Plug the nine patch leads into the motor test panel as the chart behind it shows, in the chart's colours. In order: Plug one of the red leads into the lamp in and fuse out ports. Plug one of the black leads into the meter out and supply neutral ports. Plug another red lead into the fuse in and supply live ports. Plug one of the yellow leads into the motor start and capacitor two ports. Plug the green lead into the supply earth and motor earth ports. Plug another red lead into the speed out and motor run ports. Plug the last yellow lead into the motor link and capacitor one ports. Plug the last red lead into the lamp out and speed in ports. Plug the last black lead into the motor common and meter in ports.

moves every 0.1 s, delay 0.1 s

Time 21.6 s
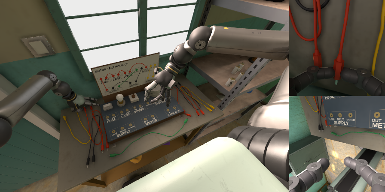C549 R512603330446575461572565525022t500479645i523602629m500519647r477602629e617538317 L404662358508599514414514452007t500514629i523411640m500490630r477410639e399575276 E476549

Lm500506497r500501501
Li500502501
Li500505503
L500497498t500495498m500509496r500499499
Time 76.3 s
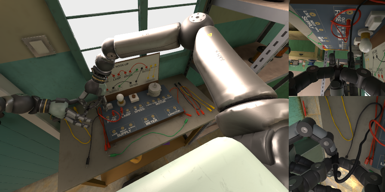C549 R437616329454580461573559535005t500485645i523584643m500508647r477579645e545536340 L434620328579556525469500595008t500515629i523422645m500489631r477422645e367551235 E476549

Lt500506500i500495498m500493500r500496498
Lt500510501i500486492m500489499r500487493
Lt500508500i500483491m500492499r500486492
Lt500503500i500484490m500497500r500486492
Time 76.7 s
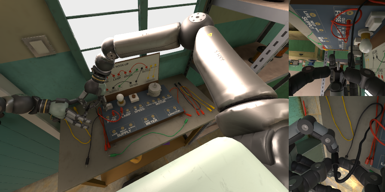C549 R437615329454580461573559535005t500485645i523584643m500508647r477579645e545536340 L435621328579556525469500595022t500521629i523414641m500482631r477415641e367551235 E476549

Lt500499500i500488491r500488491
Lt500498500i500494495m500501500r500490492
Lr500496496
Li500496496r500493494
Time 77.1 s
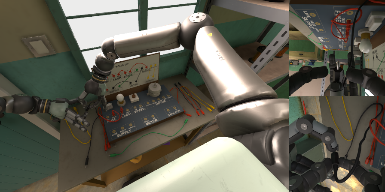C549 R437615329454580461573559535005t500485645i523584643m500508647r477579645e545536340 L435621328579556525469500595024t500522629i523402633m500480631r477403634e367551235 E476549

Li500497497
Li500497497r500496496
Li500497498r500498498
hold
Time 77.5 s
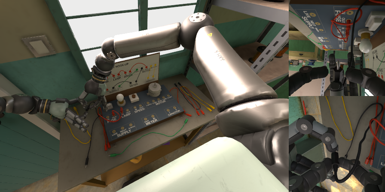C549 R437615329454580461573559535005t500485645i523584643m500508647r477579645e545536340 L435621328579556525469500595023t500521629i523401632m500480631r477398630e367551235 E476549

L502499499i500497497
hold
L502498499
hold
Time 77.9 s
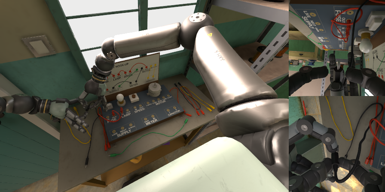C549 R437615329454580461573559535005t500485645i523584643m500508647r477579645e545536340 L435621328579556525469500595023t500521629i523398630m500480631r477397629e367551235 E476549

hold
R505493502 L493502494
R509487505e504490498 L485505489499499501500
R510484506 L484506487494496503500
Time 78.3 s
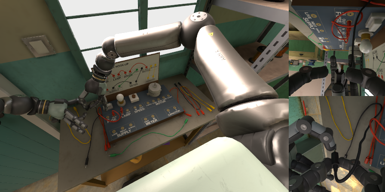C549 R439613330454580461573559535005t500485645i523584643m500508647r477579645e546534340 L431622325578557526468501595023t500521629i523398629m500480631r477397629e366551232 E476549

R508486505 L489505487489493504500
R506492503 L493505485486492506500
L495507482485491506500
L496508481486490506500
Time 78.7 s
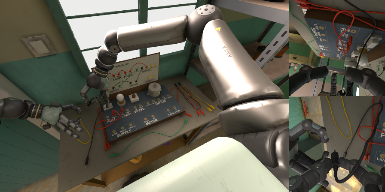C549 R441609332454580461573559535005t500485645i523584643m500508647r477579645e548531340 L427624320572565523459513590023t500521629i523398629m500480631r477397629e365549230 E476549

R501499500 L498510478486490507500
L501510476486489507500
L502510476487489507500e499493495
L504510477488489507500e500495497
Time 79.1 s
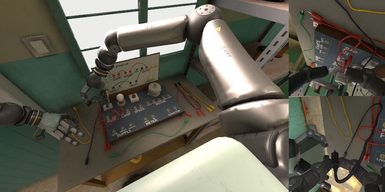C549 R441609332454580461573559535005t500485645i523584643m500508647r477579645e548531340 L426629311562576520443526578023t500521629i523398629m500480631r477397629e365547226 E476549

L506509477488488507500e500496498
L507510476488488507500e500499499
L507510476488487507500
L507511477489487507500
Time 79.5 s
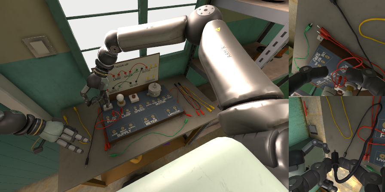C549 R441610332454580461573559535005t500485645i523584643m500508647r477579645e548532340 L427635299549586515425532558023t500521629i523398629m500480631r477397629e364546223 E476549

L507511478490487508500
L507513478490487508500
L507514478490487508500
L507515479491486508500
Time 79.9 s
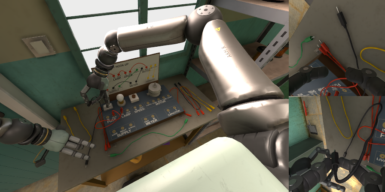C549 R441610332454580461573559535005t500485645i523584643m500508647r477579645e548531340 L429640291538592512414531540023t500521629i523398629m500480631r477397629e364546224 E476549

L507515481492486508500
L506515483492486509500e505500521
L505515486493486509500e507499525
L505516488493485509500e508500528
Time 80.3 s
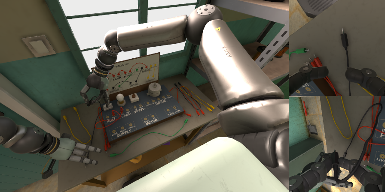C549 R441609332454580461573559535005t500485645i523584643m500508647r477579645e548531340 L431646284524597507404522517023t500521629i523398629m500480631r477397629e365546230 E476549

L505515490494485509500
L503515491494485509500
L503514494495486508500
L502516496497491505500
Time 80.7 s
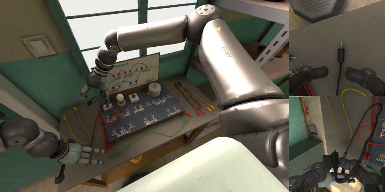C549 R441609332454580461573559535005t500485645i523584643m500508647r477579645e548531340 L432654280510599502401510494023t500521629i523398629m500480631r477397629e369548241 E476549

L502518496
L501512497500500501500
hold
hold
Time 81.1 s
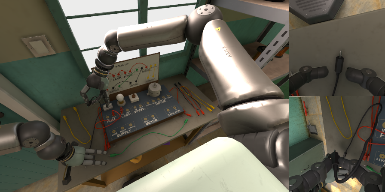C549 R441609332454580461573559535005t500485645i523584643m500508647r477579645e548531340 L432660279507600501401507488023t500521629i523398629m500480631r477397629e371552247 E476549

hold
L501504500500502496500
L501510500501503493500
L501513499501502494500
L501512499
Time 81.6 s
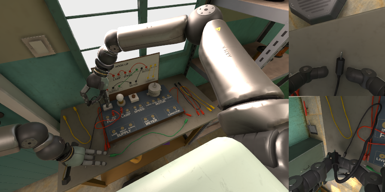C549 R441609332454580461573559535005t500485645i523584643m500508647r477579645e548531340 L432663279513599501401513491023t500521629i523398629m500480631r477397629e369555243 E476549

L501510500
L501507500
hold
hold
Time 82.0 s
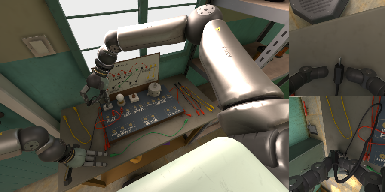C549 R441609332454580461573559535005t500485645i523584643m500508647r477579645e548531340 L432667279514599501401514491023t500521629i523398629m500480631r477397629e369557243 E476549

Lt500498500m500502500
Lt500495500m500505500
Lm500505500
Lt500496500m500505500
Lt500497500m500505500
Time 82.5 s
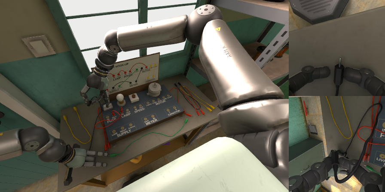C549 R441609332454580461573559535005t500485645i523584643m500508647r477579645e548531340 L433667279514599501401514491016t500518629i523398629m500484631r477397629e370557243 E476549

Lt500497500m500505500
Lt500497500m500505500
Lt500496500m500505500
Lt500500499m500502499r500501501
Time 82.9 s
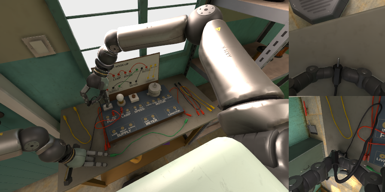C549 R441609332454580461573559535005t500485645i523584643m500508647r477579645e548531340 L433667279514599501401514491009t500515630i523398629m500489631r477397629e370557243 E476549

Lt500498497i500504504m500505496r500505504
Li500506505r500506505
L501497500t500496498i500506505m500506497r500506505
L501494500t500495498i500506505r500506505
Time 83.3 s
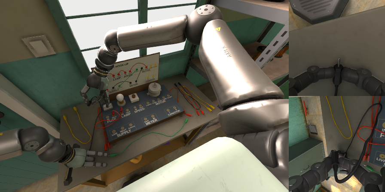C549 R441609332454580461573559535005t500485645i523584643m500508647r477579645e548531340 L432667279514599501401514491007t500515629i523400632m500490630r477401632e370557243 E476549

L501491499i500506505m500506497r500506505
L501490499i500507505r500507505
L501489499m500507496r500507504e500491502
L501489499
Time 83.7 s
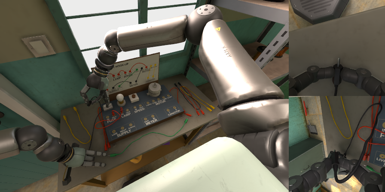C549 R441609332454580461573559535005t500485645i523584643m500508647r477579645e548531340 L433664279514599501401514492007t500514629i523407638m500490631r477408638e369555242 E476549

L501493499i500504503r500505503
Li500505503r500507504
hold
L500499500i500501500
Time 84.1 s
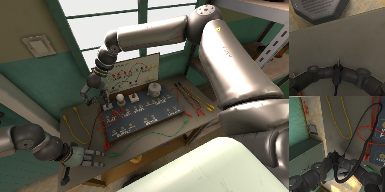C549 R441609332454580461573559535005t500485645i523584643m500508647r477579645e548531340 L433661279514599501401514491007t500514629i523413641m500490631r477415642e369553242 E476549

R503499499 L501497500t500495497i500500499m500510494
R511499499501501496500 L502489501t500491495m500515490r500498499
R522500501502501492500 L504480501500501500500m500516490r500496498
R532500501503501490500 L508473503501506496500m500517489r500496497
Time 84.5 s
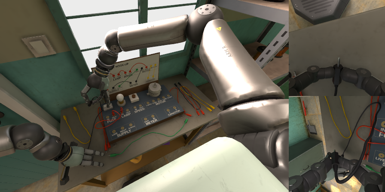C549 R443610332457582462576556535005t500485645i523584643m500508647r477579645e549529339 L433658279514599501401514492006t500514628i523415642m500490631r477418644e369551242 E476549

R539501501503502489500 L513469507503512491500t500491495i500499499r500497498
R544503502503502489500 L518468511504514489500t500490495m500518488
R549505502503501489500 L522467515504515488500i500499500m500519487
R550507503503501490500 L526470517505515489500e501488503
